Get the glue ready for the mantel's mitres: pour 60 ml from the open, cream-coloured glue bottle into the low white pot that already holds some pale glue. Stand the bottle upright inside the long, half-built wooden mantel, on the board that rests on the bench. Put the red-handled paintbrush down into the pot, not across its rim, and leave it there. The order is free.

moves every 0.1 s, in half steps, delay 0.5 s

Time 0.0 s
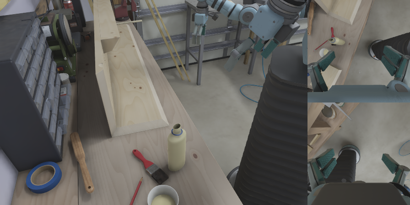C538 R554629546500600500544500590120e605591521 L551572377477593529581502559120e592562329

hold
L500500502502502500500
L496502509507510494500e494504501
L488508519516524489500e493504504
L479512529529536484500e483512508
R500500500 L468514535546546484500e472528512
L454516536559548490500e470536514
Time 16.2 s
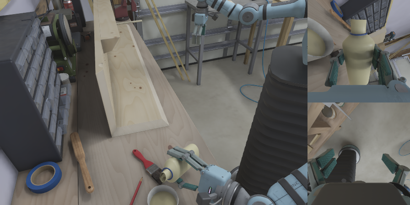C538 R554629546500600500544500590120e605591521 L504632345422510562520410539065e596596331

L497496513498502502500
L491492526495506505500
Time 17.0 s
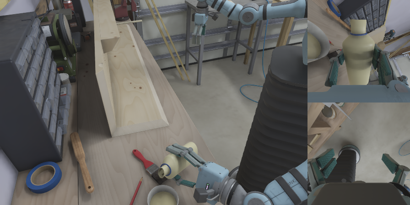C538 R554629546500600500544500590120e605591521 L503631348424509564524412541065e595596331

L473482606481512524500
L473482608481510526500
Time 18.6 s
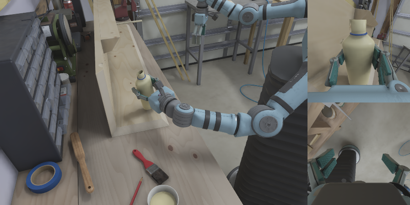C538 R554629546500600500544500590120e605591521 L480623432443503582580483557065e573622374

L501518506
L502512502
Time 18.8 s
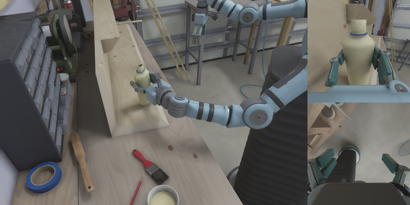C538 R554629546500600500544500590120e605591521 L477623442444506582582493557065e570622382

hold
hold
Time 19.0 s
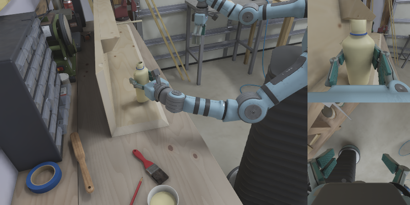C538 R554629546500600500544500590120e605591521 L476625448444507582583498556065e568621388

hold
hold
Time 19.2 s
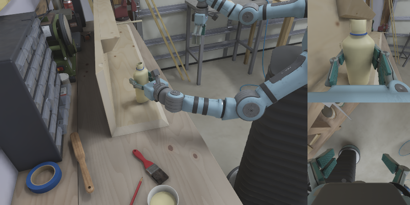C538 R554629546500600500544500590120e605591521 L476627449444508582583500556065e567620390

hold
hold
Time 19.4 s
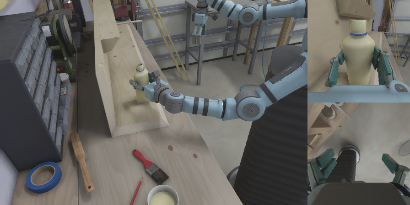C538 R554629546500600500544500590120e605591521 L476628449444508582583500556065e568620391

hold
hold
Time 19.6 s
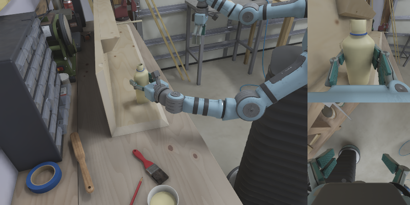C538 R554629546500600500544500590120e605591521 L476628449444508582583500556065e568620391

L500500500500500500519
hold
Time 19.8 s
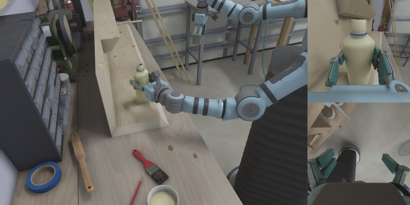C538 R554629546500600500544500590120e605591521 L476628449444509582583500556065e568620391

hold
hold
